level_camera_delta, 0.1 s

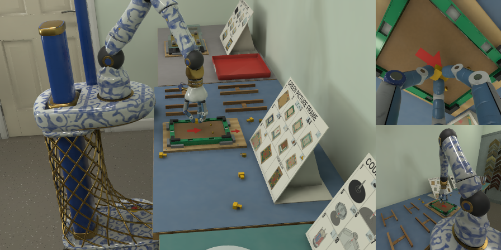R 5 826 1689, 2 100 0, 97 -2 23, 13, tips 0 -16 146, 12 7 145, -11 7 145. Base. Camera 901, -2 45 89, 100 4 0

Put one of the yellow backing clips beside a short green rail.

R451501496500510501487t500517491i481487487m520486486
